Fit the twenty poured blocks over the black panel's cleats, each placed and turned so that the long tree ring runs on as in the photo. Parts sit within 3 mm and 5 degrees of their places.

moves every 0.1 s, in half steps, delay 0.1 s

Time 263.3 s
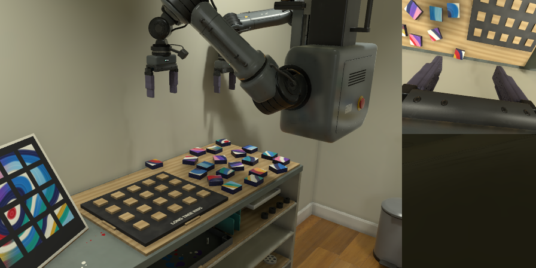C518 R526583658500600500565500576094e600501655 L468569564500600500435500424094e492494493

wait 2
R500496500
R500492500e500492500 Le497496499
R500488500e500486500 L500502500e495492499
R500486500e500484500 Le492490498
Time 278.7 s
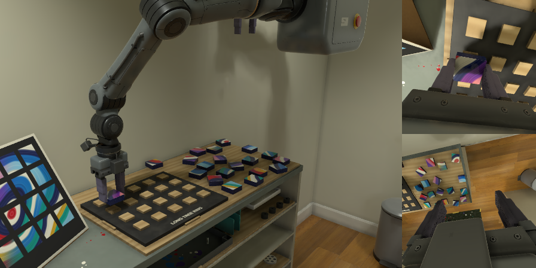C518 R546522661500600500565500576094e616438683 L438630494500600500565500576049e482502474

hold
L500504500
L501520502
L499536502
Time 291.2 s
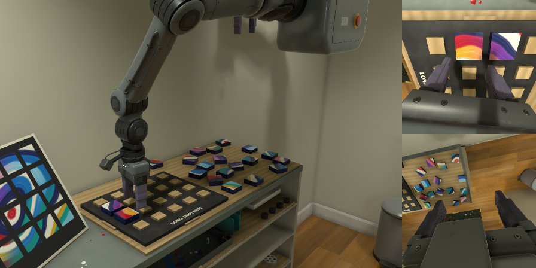C518 R546522661500600500565500576094e616438683 L456631489500600500438500578064e489499465

L563494584500570500500
L566496585500572500500
L562498588500572500500
L559498591499572498500
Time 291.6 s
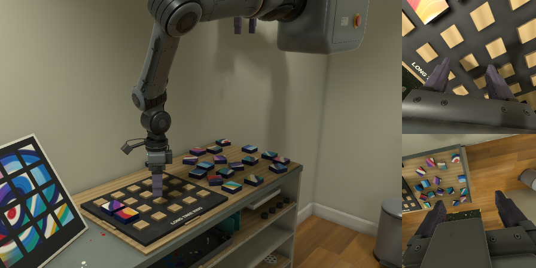C518 R546522661500600500565500576094e616438683 L471630509500600500492500600064e488500466

L556498596499572498500e462522550
L551498600502574499500e456520564
L545500602502574499500
L541502603500572500500
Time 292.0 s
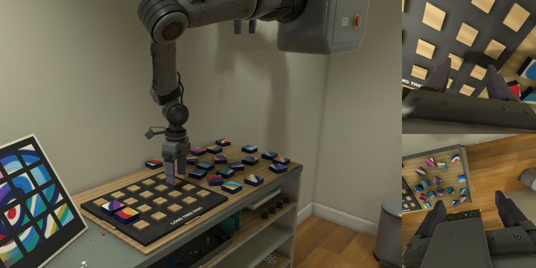C518 R546522661500600500565500576094e616438683 L482630528500600500541500591064e480505477

L539502609500572500500
L533504616500572500500
L527506617500572500500
L524506622500572500500e477520633
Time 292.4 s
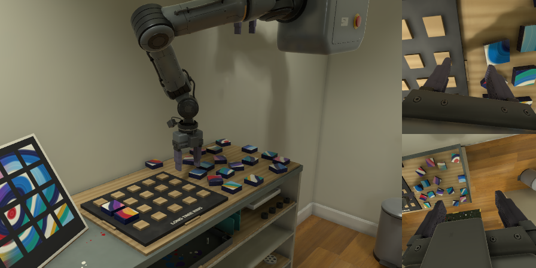C518 R546522660500600500565500576094e616438682 L491631555500600500587500549064e471511499

L521506625500572500500e487514639
L515506629500572500500e499510637
L514508631500572500500
L511510634500572500500
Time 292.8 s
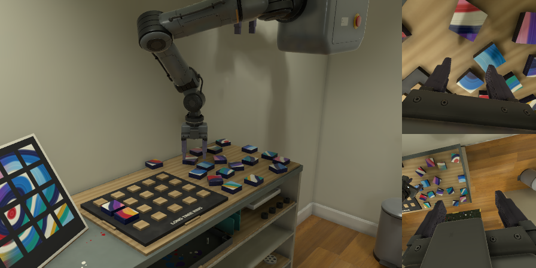C518 R546522661500600500565500576094e616438683 L495632580500600500600500502064e468515529

L508510633500572500500
L506508625500566500500
L504508611500558500500
L502506581502544499500
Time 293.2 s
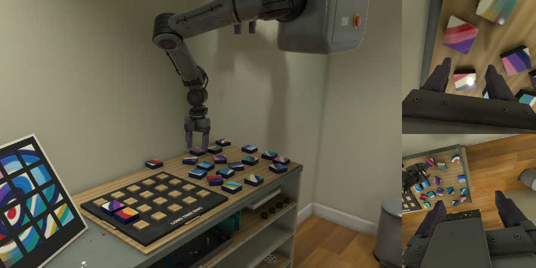C518 R546522661500600500565500576094e616438683 L497634612500600500584500445064e475516557

L500502552502528499500
L499502525500514500500
hold
hold
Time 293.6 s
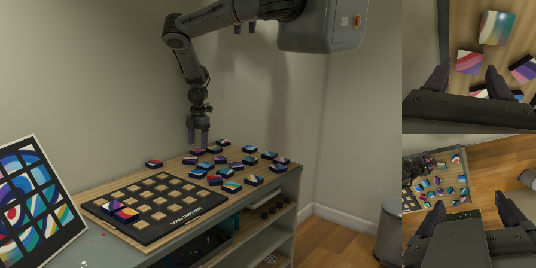C518 R546522661500600500565500576094e616438683 L498635622500600500572499430064e481516569

hold
L499518498
L499534496
L501532496
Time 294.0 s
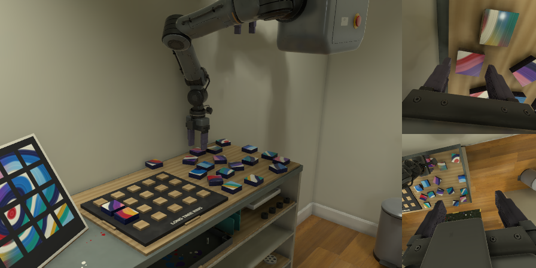C518 R546522661500600500565500576094e616438683 L497638622500600500572500431064e482518569

L500522500
L499512502
hold
hold
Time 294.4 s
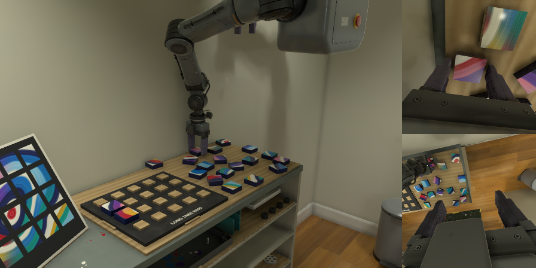C518 R546522661500600500565500576094e616438683 L497642622500600500572500431064e484521570

L499500498501500502476
hold
L500502500500500500500
hold
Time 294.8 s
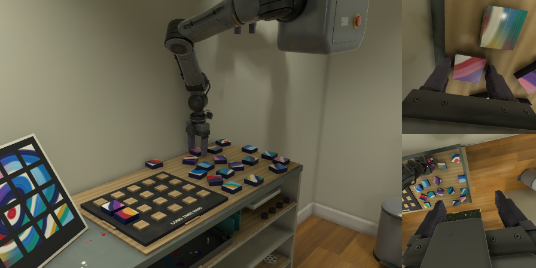C518 R546522661500600500565500576094e616438683 L497642621500600500572500431064e484521569

L500500500
hold
hold
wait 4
L500474500
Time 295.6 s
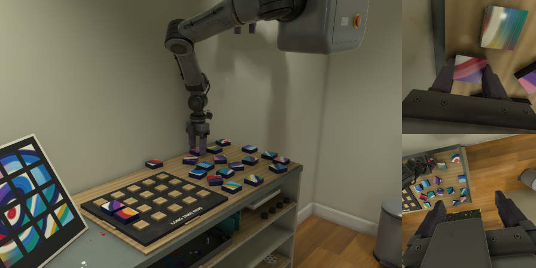C518 R546522661500600500565500576094e616438683 L497642621500600500572500431049e484521569

L499452498500498500500
L494460487500486500500
L495480468499472498500
L492486448500456500500
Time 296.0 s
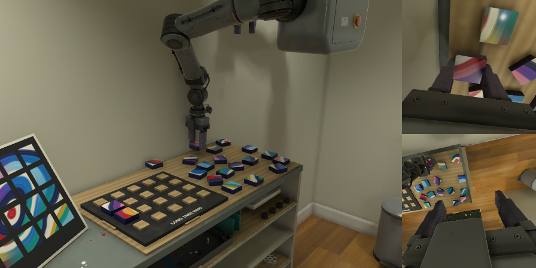C518 R546522661500600500565500576094e616438683 L497635620500600500575500434049e480517567

L487482433500442500500
L484482421500430500500
L482484414500422500500e467494412
L481486412499420498500
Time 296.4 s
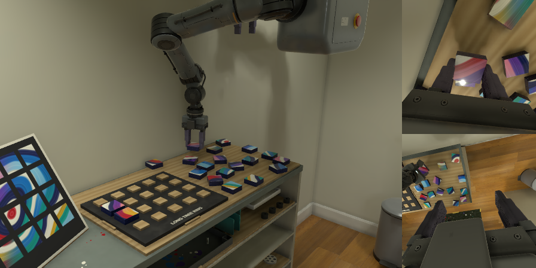C518 R546522661500600500565500576094e616438683 L494631606500600500596500471049e473516552

L480488414499420498500
L478490415500420500500
L476492415500420500500
L474494416498418501500
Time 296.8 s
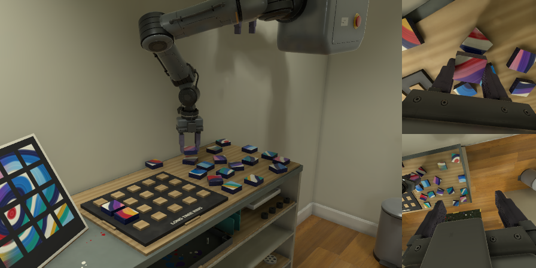C518 R546522661500600500565500576094e616438683 L490628587500600501595500532049e468516530

L473494418498418501500
L472496423500420500500
L468496422500420500500e510484418
L466498424500420500500e513482428
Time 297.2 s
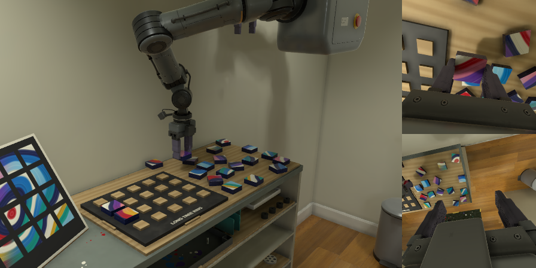C518 R546522661500600500565500576094e616438683 L484627569500600500558500582049e469515510

L463498429500420500500
L462500430500420500500
L458500431500420500500
L456500431500420500500
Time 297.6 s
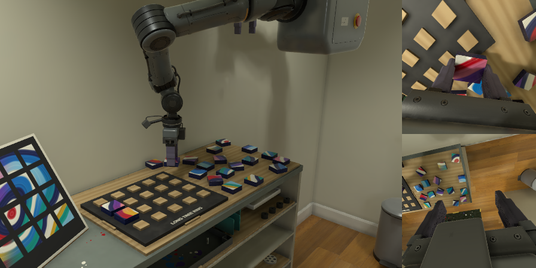C518 R546522661500600500565500576094e616438683 L476627553500600500499500600049e472511494

L454500434500420500500
L452502439500420500500
L450504439500420500500
L446502442500420500500
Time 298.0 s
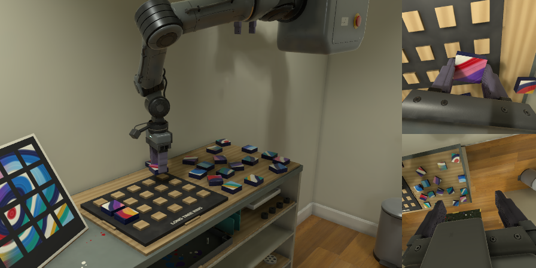C518 R546522661500600500565500576094e616438683 L467627539500600500447500585049e477508483

L444504443500420500500
L441504446500420500500
L441504446500420500500e501494496
L439504446498420501500
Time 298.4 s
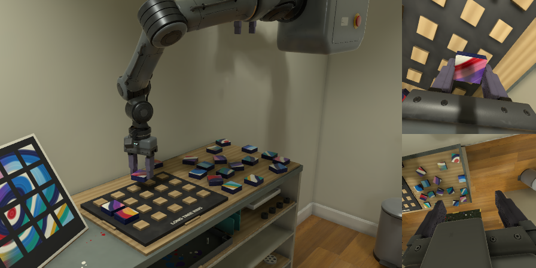C518 R546522661500600500565500576094e616438683 L453628525500600500405500531049e480507478

L436504449499420502500
L436506451501420502500
L436506451500422500500
L442506456500426500500
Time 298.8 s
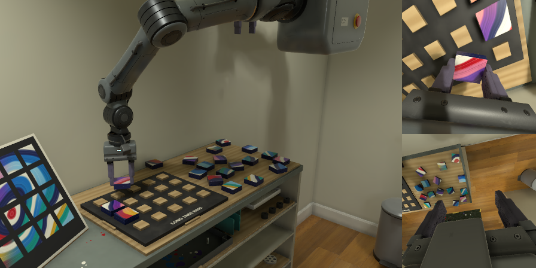C518 R546522661500600500565500576094e616438683 L439629514500600500405500470049e479507479

L448504463500436500500
L462504469500452500500
L474502482500468500500
L489502491
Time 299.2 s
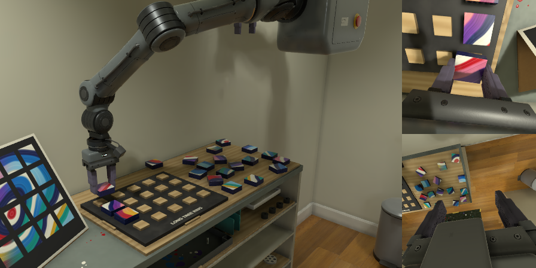C518 R546522661500600500565500576094e616438683 L429630506500600500427501431049e478511482

L496500499499496502500
hold
L500500500500500500500
hold
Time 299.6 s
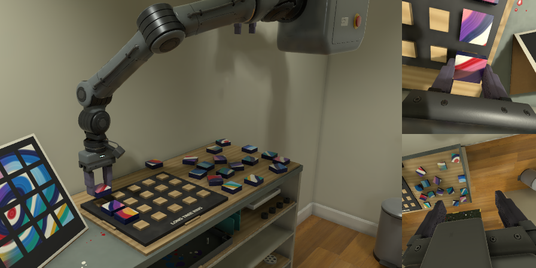C518 R546522661500600500565500576094e616438683 L426630504499600500435499424049e478511482

hold
L501520502
L501538502
L501536504
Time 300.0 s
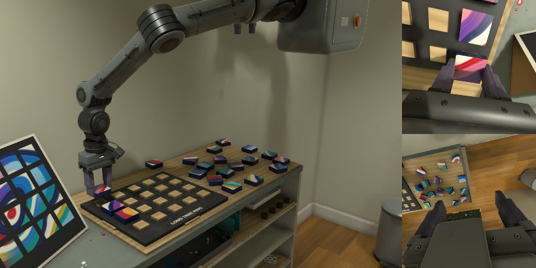C518 R546522660500600500565500576094e616438683 L426632504500600500435500424049e478512483

L498526501
L499518498
L502514499
hold
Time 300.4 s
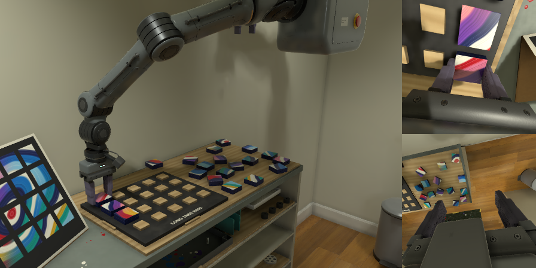C518 R546522661500600500565500576094e616438683 L426638505500600500435500424049e477517487

hold
hold
L500500500500500500510
L500500500500500500509
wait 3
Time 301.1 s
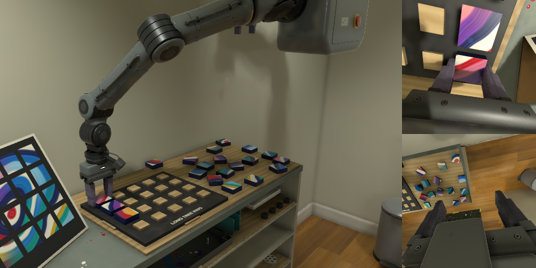C518 R546522661500600500565500576094e616438683 L426639505500600500435500424049e477517487

hold
L500494500
L500484500
L499472498
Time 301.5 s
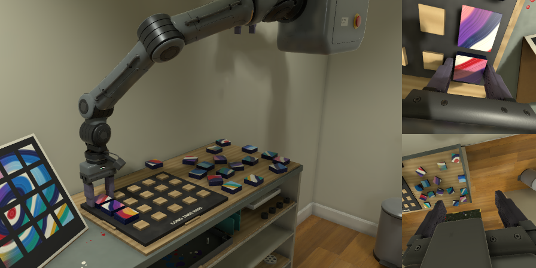C518 R546522661500600500565500576094e616438683 L426639505500600500435500424058e477517487

L500464500
L505468509500500500506
L510482528500502500500e499482496
L519492553502502501500
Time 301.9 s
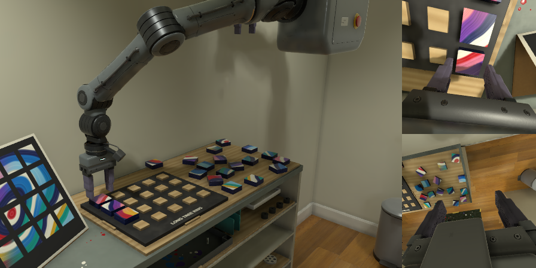C518 R546522660500600500565500576094e616438683 L427632505499600500435500424058e478512483

L528494577503504503500
L537496594503504503500
L541496609505504505500
L543496615505504505500
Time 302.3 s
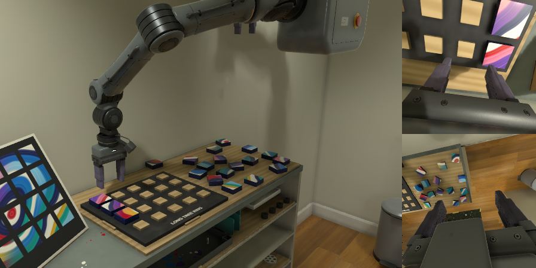C518 R546522660500600500565500576094e616438683 L432630521497600502433500426064e477511484

L543500617505504505500e485510535
L543502617505506505500
L543504617505506505500
L545510614505504505500
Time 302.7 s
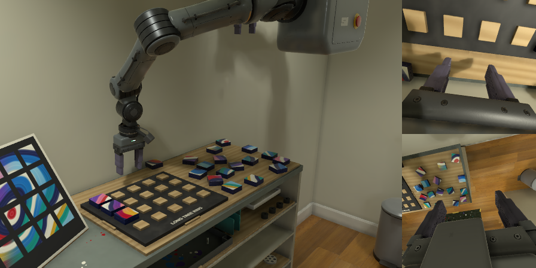C518 R546522661500600500565500576094e616438683 L441630543494600506431500428064e474514491

L545514614505504505500
L542516611505506505500
L537516602505504505500
L531514581503502503500e497520557
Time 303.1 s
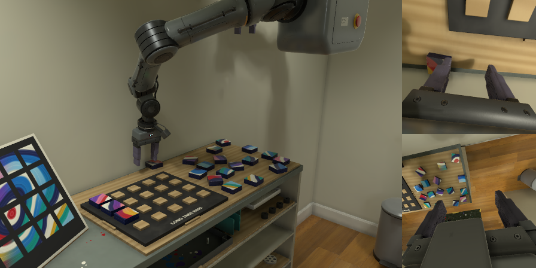C518 R546522661500600500565500576094e616438682 L452633572490599510428500431064e472522505

L522508554502502501500
L509504531502502501500
L503502512
hold
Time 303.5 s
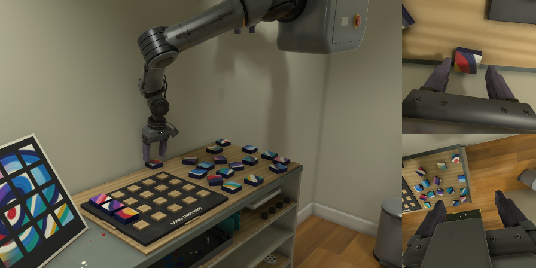C518 R546522661500600500565500576094e616438683 L456635585489599513427500432064e472525514

L500500500
hold
L500510500
L498526501
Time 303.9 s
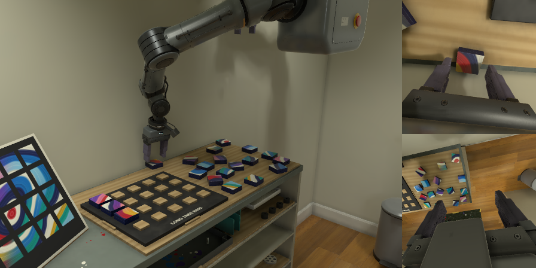C518 R546522661500600500565500576094e616438683 L457635585488598513426500432064e472525514

L500532500
L502528499
L500518500
hold
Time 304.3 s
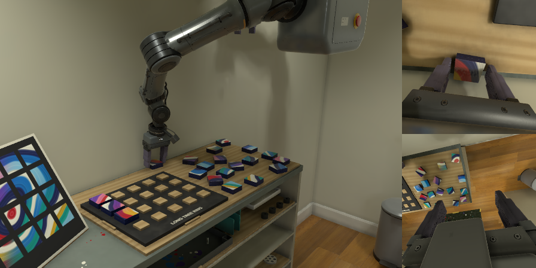C518 R546522661500600500565500576094e616438683 L457642585489599513426500432064e473529516

hold
L500500500500500500476
hold
hold
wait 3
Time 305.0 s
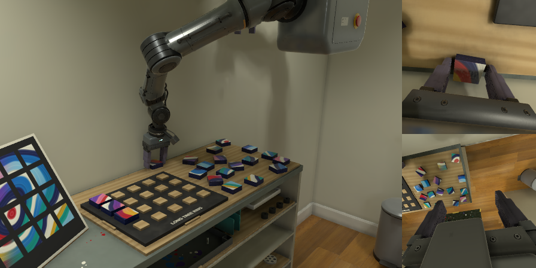C518 R546522661500600500565500576094e616438683 L457642585488599513426500432064e473529517

hold
hold
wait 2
L500476500
L501452498
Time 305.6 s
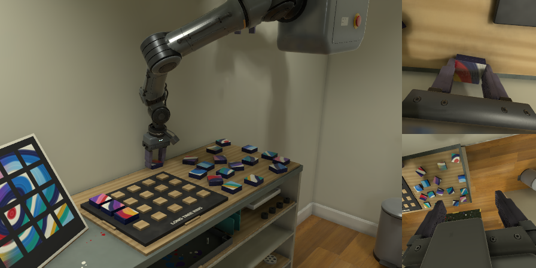C518 R546522661500600500565500576094e616438683 L457642585489599513426500432049e473529517

L498456480
L503474458
L506478432500498500500e499468438
L506474409500496500500
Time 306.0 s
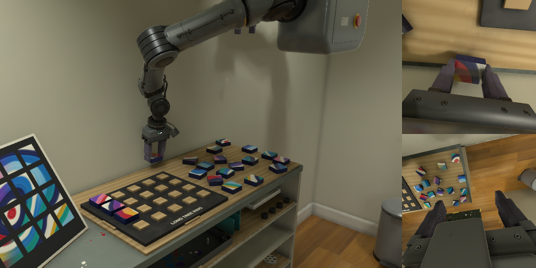C518 R546522661500600500565500576094e616438683 L457634581488598513426500432049e472524509

L505476391
L508480381500498500500
L508486379500496500500
L507490377499496498500
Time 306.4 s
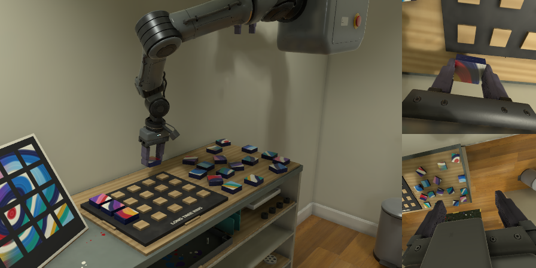C518 R546522661500600500565500576094e616438683 L458628558488598513428500431049e476515489

L507494377500496500500
L507496377500496500500
L509500377500496500500
L507502377500496500500
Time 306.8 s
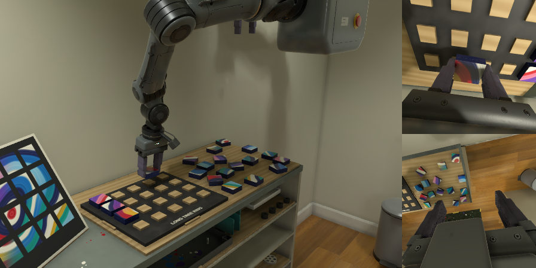C518 R546522661500600500565500576094e616438683 L460627531487599512430500428049e484505471

L509504377
L507506377500496500500
L506508376
L508508379500496500500
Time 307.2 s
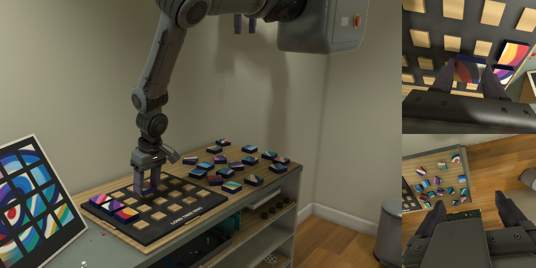C518 R546522661500600500565500576094e616438683 L462628500487599511433500426049e493495461

L506510388
L505510401500496500500
L504506426
L503504453
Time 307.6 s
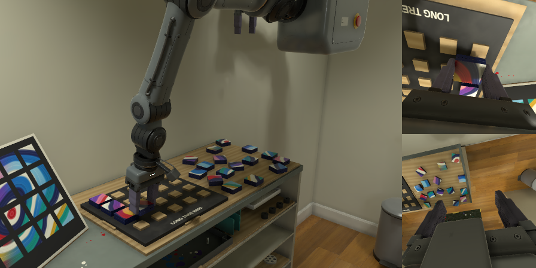C518 R546522661500600500565500576094e616438683 L463630476487599511435500424049e497490458

L500502479
hold
L500500500
hold
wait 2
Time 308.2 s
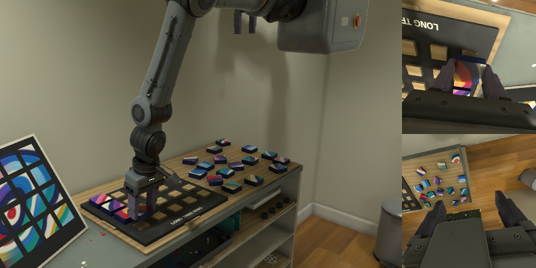C518 R546522661500600500565500576094e616438683 L463630472487599511435500424049e497490457

hold
L499500502
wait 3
L502518499
L503536497
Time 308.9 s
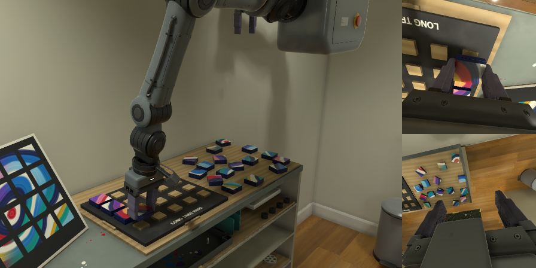C518 R546522661500600500565500576094e616438683 L463630473487599511435500424049e497490457

L502536499
L502526499
L502518499
L499512498
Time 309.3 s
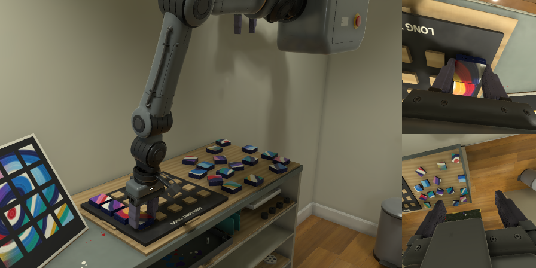C518 R546522661500600500565500576094e616438683 L464637472487599511435500424049e494496460

L500508500
hold
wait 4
L499498498
hold
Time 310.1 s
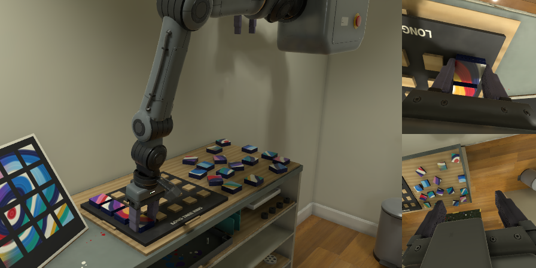C518 R546522661500600500565500576094e616438683 L464639472487599511435500424049e493497460

hold
hold
L500500500500500500510
L500500500500500500509
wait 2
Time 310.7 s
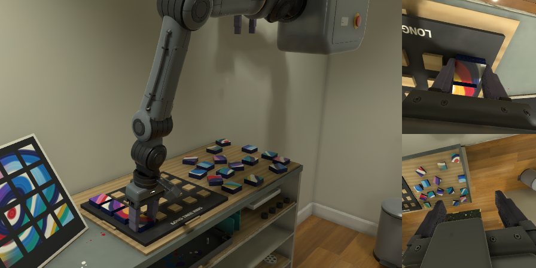C518 R546522661500600500565500576094e616438683 L464639472487599511435500424053e494497460

L500494500
L500484500
L500474500
L500464500
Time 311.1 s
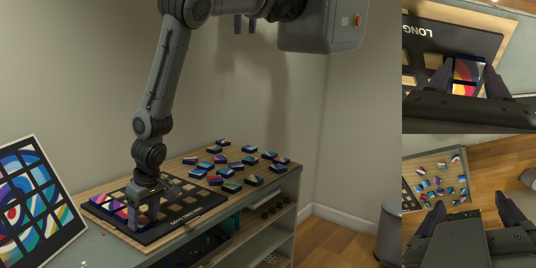C518 R546522661500600500565500576094e616438683 L464637472487599511435500424058e494496460

L503468510500506500506
L506482529499518498500
L514494556499534498500
L518496580498548499500
